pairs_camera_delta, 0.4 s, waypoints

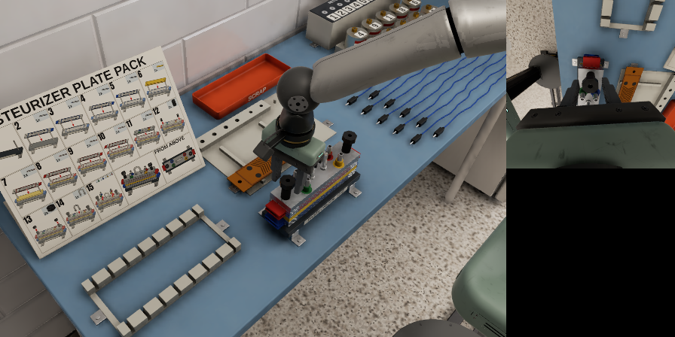R 68 24 948, -4 68 73, -80 -46 38, 43. Base. Camera 1724, 4 -68 -73

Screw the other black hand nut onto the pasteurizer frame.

position x=+0 y=+0 z=+0 rotation rx=+1.7 ry=-28.2 rz=-30.5 grip=-40 | base forward=+0 left=+0 turn_left=+0.0
